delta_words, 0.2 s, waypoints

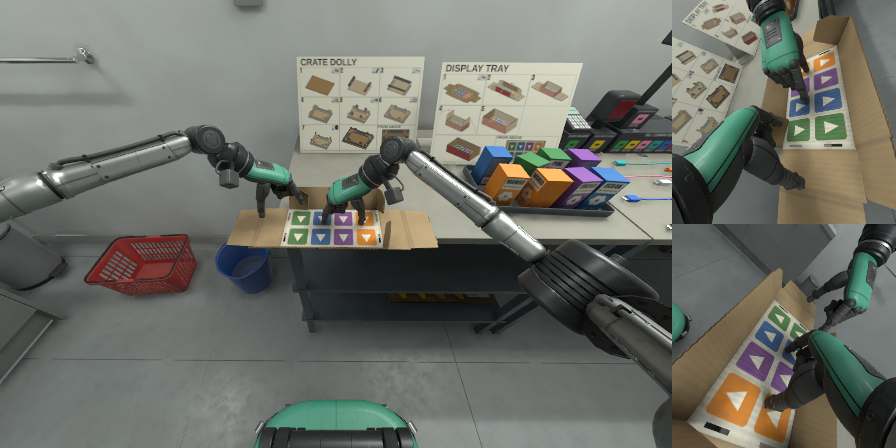R 18 420 395, 0 100 5, -100 0 1, 54, tips 15 1 125, 14 95 126, 6 44 71, -10 41 63, -21 39 57. L -138 390 417, 0 100 0, -89 0 -45, 61, tips 15 5 125, 16 -100 126, 6 -43 74, -10 -40 66, -21 -39 59. Base. Head 0 38. Camera 436, 0 74 67, 100 0 0

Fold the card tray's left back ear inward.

R right 2 down 12 near 1 tipright 1 open 4t501496500i501501500m500500502r500500502l500500501 L left 37 down 1 near 18 tipaway 0 close 1t499500500i500501500m500500499r500500500l500500500 B500500500 E503500
